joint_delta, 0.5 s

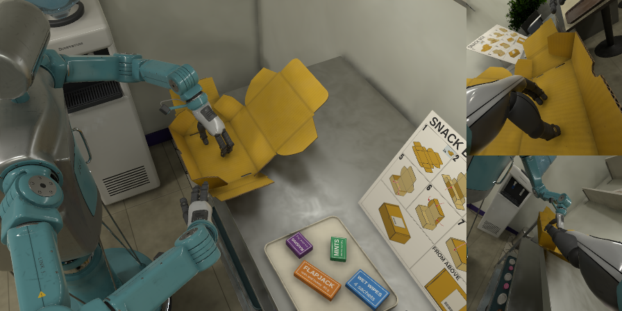R joints 56 90 -54 118 131 -49 -65, 403 -284 917, 8 25 -97, 28 92 26, 30, tips 55 104 74, 26 143 97, 5 154 101. L joints 70 25 -62 101 60 -70 6, 517 12 867, 0 0 -100, -51 86 -1, 58, tips 14 -8 124, 21 -82 125, 4 -80 125. Torso joints 229. Base. Camera 357 -879 1788, 16 66 -73, 94 -32 -8

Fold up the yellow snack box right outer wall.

R705288518233428199550500t500500500i500500500m500499501 L488503494497492510496485t502491500i500504500m500500500 T499 B500500500
